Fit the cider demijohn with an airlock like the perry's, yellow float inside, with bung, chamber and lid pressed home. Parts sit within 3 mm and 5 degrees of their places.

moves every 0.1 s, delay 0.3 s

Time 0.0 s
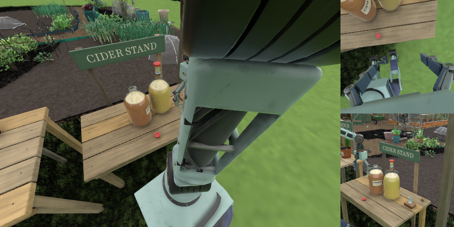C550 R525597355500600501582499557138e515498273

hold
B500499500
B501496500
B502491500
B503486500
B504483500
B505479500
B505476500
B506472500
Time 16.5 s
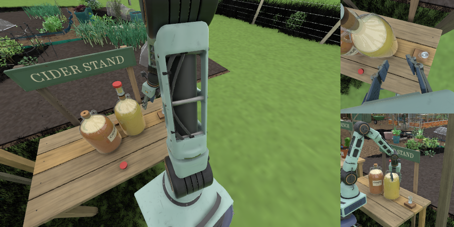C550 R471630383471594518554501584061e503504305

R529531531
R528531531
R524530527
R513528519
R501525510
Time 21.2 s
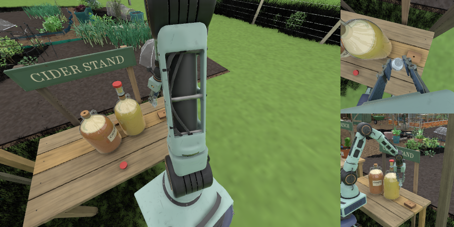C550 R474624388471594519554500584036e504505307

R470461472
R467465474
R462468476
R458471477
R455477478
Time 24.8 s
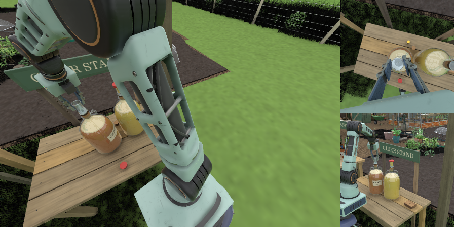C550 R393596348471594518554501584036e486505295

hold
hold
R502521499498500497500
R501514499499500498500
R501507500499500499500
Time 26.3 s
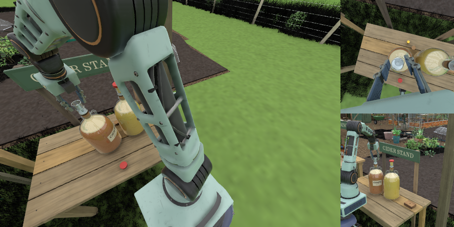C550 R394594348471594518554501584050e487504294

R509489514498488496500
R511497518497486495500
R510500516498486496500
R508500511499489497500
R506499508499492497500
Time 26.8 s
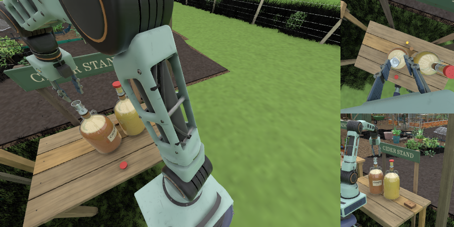C550 R397583352473595513543500590047e488504295

R503500506499495498500
R502501504500497499500
hold
hold
R500500501
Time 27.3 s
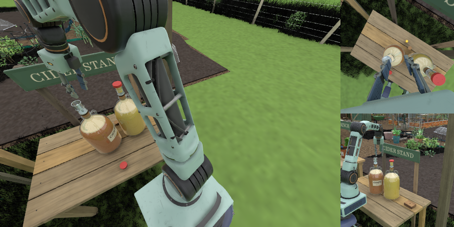C550 R400583357476597506528501596047e487507301

hold
R500500500500499500500
R500500500
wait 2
B501501500
B502503500
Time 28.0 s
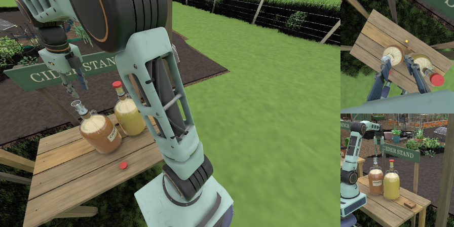C550 R401583358476597506526500597047e487507301

B503505500
B504507500
B505508500
B505508500
B504507500
B504506500
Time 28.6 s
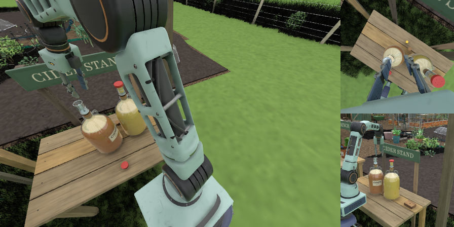C550 R401583358476597506526500597047e486507301

B503504500
hold
hold
hold
hold
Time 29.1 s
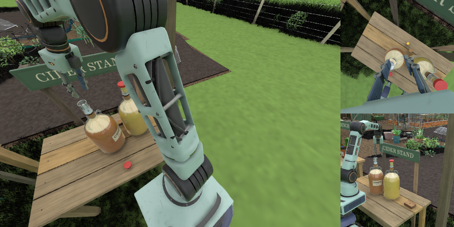C550 R401583358476597506526500597047e487507301

hold
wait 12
R497501507500499499500
R493503515500498498500
R489512524499496497500
R487521530499494497500
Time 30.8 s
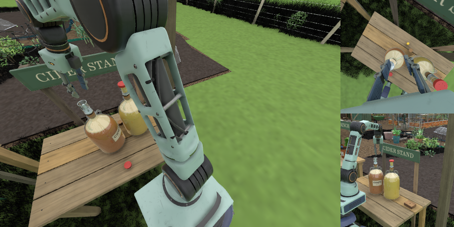C550 R400583358477597506526500597047e486507302

R487533532499492497500
R489540528500491497500
R491544523500491497500
R492546520500491498500
R494549519501490498500
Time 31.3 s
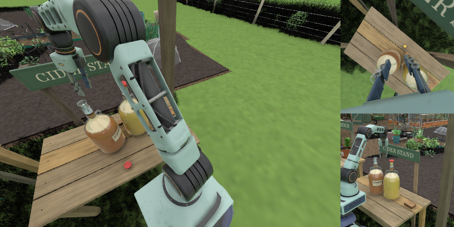C550 R394594372482598502515501599047e476517315

R495549517501490498500
R495547514501490498500
R495548513501489498500
R495548511500488498500
R496548510501488498500
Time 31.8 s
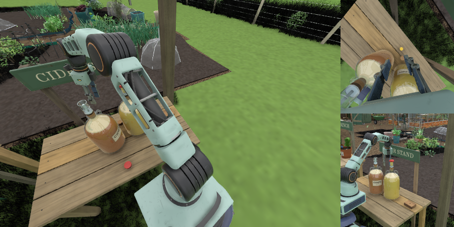C550 R391620383487599499497500600047e466533328

R496548508501487498500
R496546505501486498500
R497546503501486497500
R497543500502486498500
R497536499501491499500
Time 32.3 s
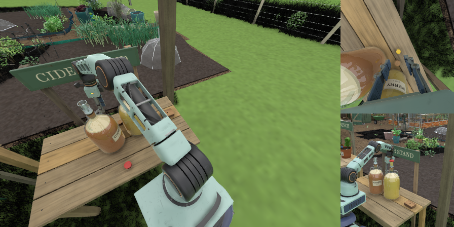C550 R388646389492600497473501596047e459552336

R498526499501497500500
R499518500
R500510500
R500505500
R500502500
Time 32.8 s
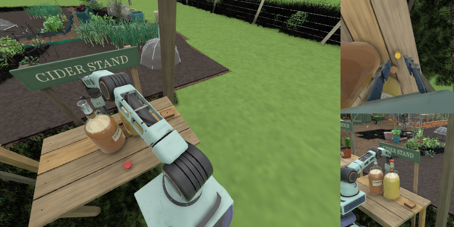C550 R387666389495600498458500591047e454567338

R500501500
hold
hold
R500507500
R500515501
R499523501
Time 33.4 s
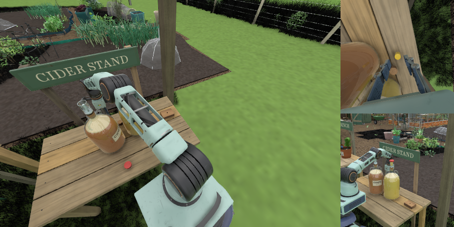C550 R387668389495600498458500591047e454568339

R499525500
R498521500
R499513500
R500506499
hold
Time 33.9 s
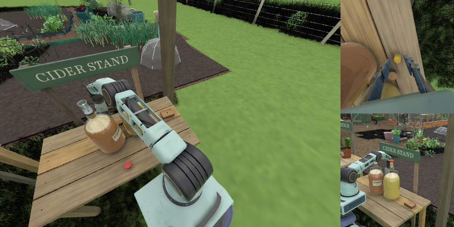C550 R386678389495600498458500591047e453575339

hold
R499499501500500500475
hold
hold
hold
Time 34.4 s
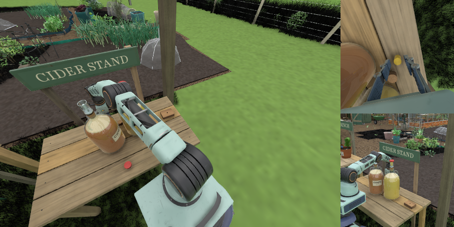C550 R386680389495600498458500591047e452577339

hold
hold
R500499500
R500492500
R500482500
R500467499500504500500
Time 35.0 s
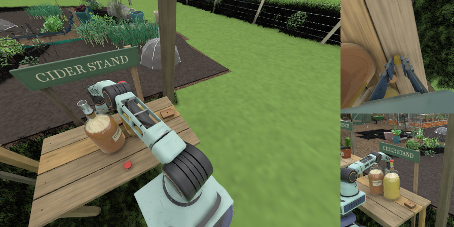C550 R386680389495600498458500591024e452578339

R500455498500509500500
R501448498500513499500
R502446496500515499500
R502446494500515500500
R503445493499515500500
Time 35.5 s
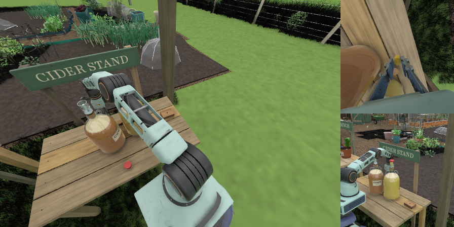C550 R386664389495600499467500594024e454567338

R503445492499514500500
R504446490500513500500
R506446489500512499500
R507446488499511499500
R507447488500511500500
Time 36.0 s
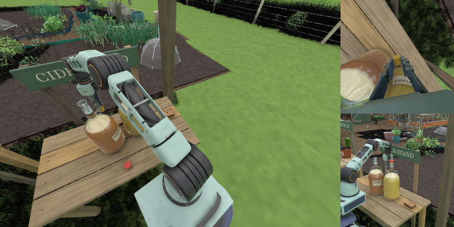C550 R388634385494600500494500600024e458548332

R508448486500510500500
R508448484499509499500
R508448484499509499500
R509449481500510500500
R510451478500511500500
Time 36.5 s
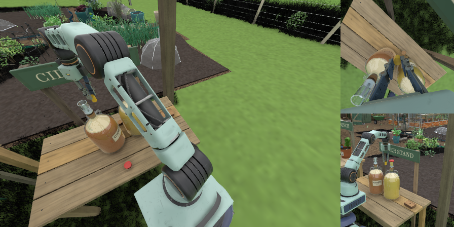C550 R392605378494600501514500599024e463532323

R511454473500513500500
R511459468500514500500
R511470460499515499500
R509482456499516499500
R507501466500512499500
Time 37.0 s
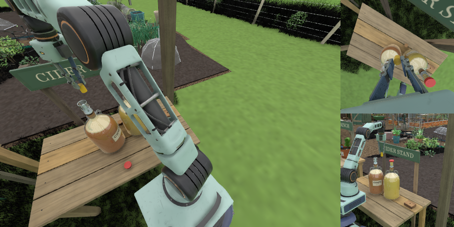C550 R397578365494600502536500593024e470519313

R504514481500507500500
R501517493
R500512499
R500507500
R500504500
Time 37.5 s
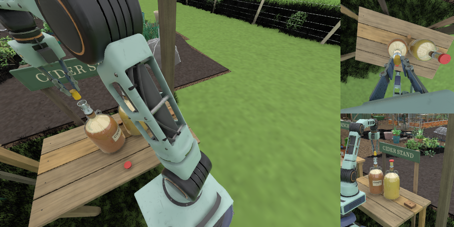C550 R401576348495600503554500584024e478509300

hold
hold
hold
R501505500
R501510500499500500500
R501513500
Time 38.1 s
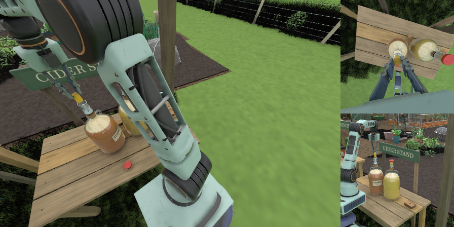C550 R401578348495600503554500584024e478509300

R500515500
R500515500
R500514500
R500511500
R500508500
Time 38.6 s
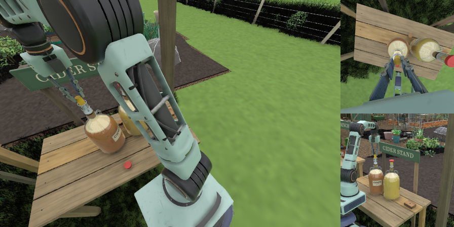C550 R401584348495600502554501584024e478509300

R500505499
R500502500
R500501500
hold
hold
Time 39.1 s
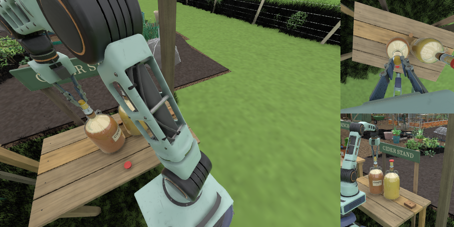C550 R401589348495600502554501584024e478510300

R500501500500500500510
hold
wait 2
R500496500
R500488500
R506485496500500500532
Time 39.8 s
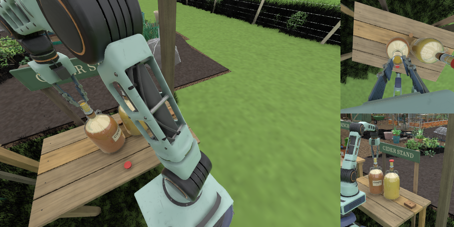C550 R401589348495600502554501584034e478510300

R516492489501500501500
R525506482
R529523477501500502500
R528537476501500502500
R524543477501500501500
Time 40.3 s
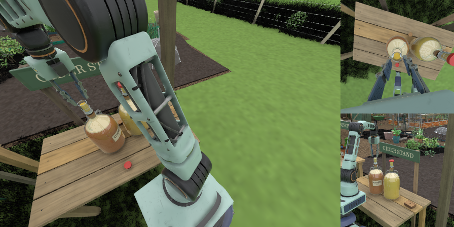C550 R404585346495600503554501584046e482507297

R519546479501500501500
R516548481501500501500
R514548482501500501500
R512548483
R511550482500500501500
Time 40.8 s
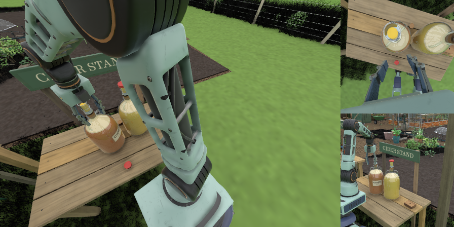C550 R418605334491600505554500584066e493502289

R511550482501500501500
R512549482501500501500
R512548482501500502500
R513549481
R513549480501500501500
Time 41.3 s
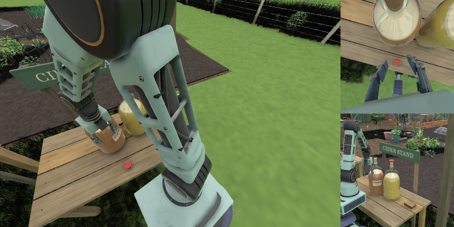C550 R424633324490599507554500584066e488503290

R513547480501500502500
R515546478501500502500
R512540483501500501500
R508533489501500501500
R505524495
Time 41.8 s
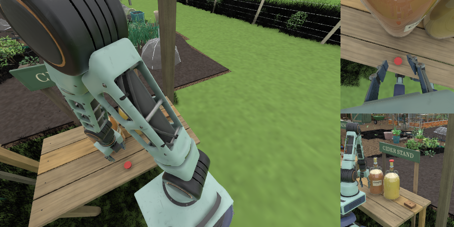C550 R431660313487599508554500584066e472510294

R503515498
R501508500
R500504500
hold
hold
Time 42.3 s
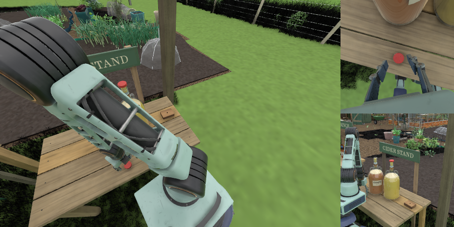C550 R435676307485598509554500584066e456521292

R500500500
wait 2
R501506501
R501513502
R500519503501500500500
R499520502
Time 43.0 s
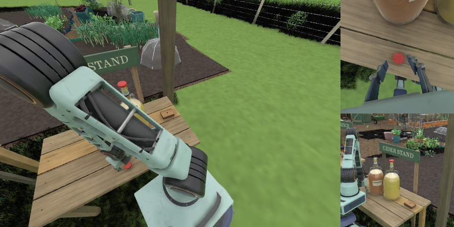C550 R435678307485598509554500584066e455522292

R498517501
R499511501
hold
hold
R500500500500500500471
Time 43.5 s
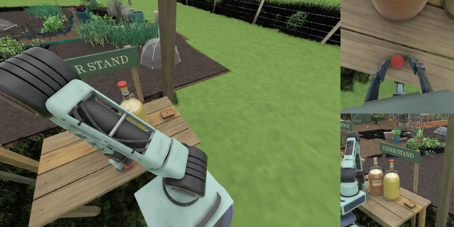C550 R435687308485598510554500584066e447531294

hold
hold
hold
hold
hold
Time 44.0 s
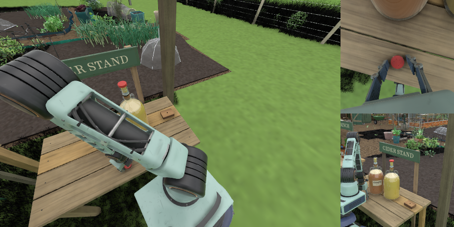C550 R435688308485598510554500584054e446532294

hold
R500500500500500500491
R500499500
R500492500
R499483501
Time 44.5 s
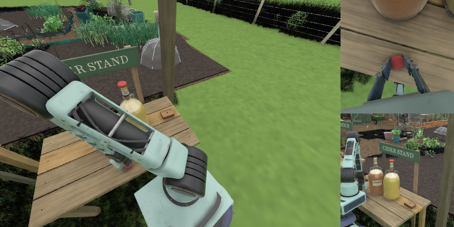C550 R435688308485598510554500584043e446532294

R497471504
R495462507
R492455511
R490452513
R489451514
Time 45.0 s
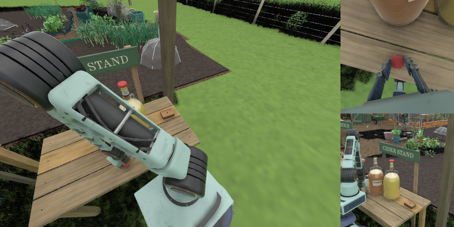C550 R434678310485598510554500584043e452525293

R489451514499500500500
R489452514
R489452513
R489450512
R489451512
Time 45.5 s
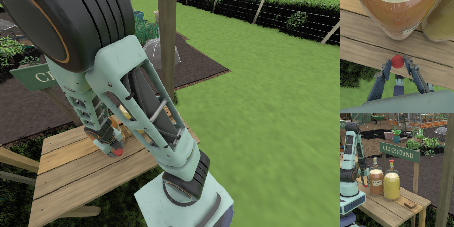C550 R429651317485598510554500584043e477508292

R489451512
R489451512
R490451512
R490451511
R489451512
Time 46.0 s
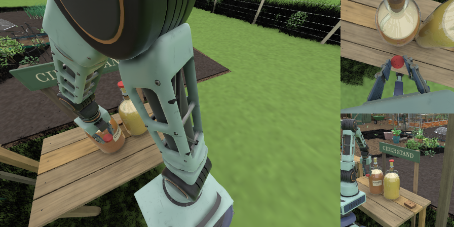C550 R424624324485598510554500584043e494501286

R487451514
R485453516
R483455518
R479460522
R474466526
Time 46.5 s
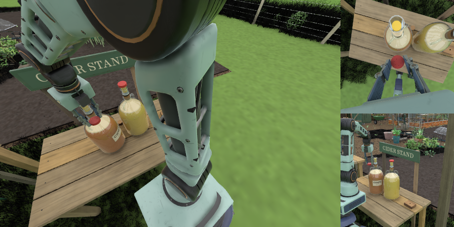C550 R418596330485598510554500584043e500499282

R469481529
R468497530
R477512521
R490520509
R497517502
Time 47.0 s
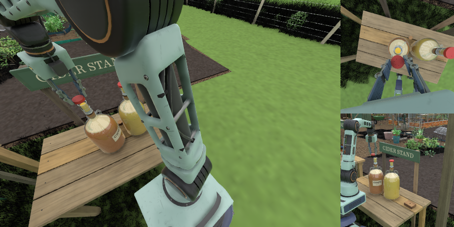C550 R405578344486599509554500584043e491502290

R499511501
R500506500
R500503500
R500501500
R500501500
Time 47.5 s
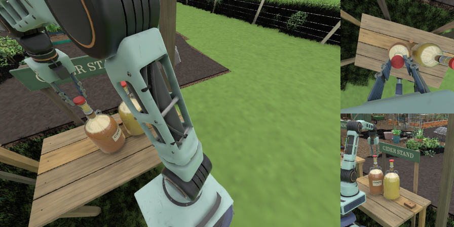C550 R401586348485598510554500584043e484506296

hold
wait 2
R501502501
R502505501
R501506501
R500506500
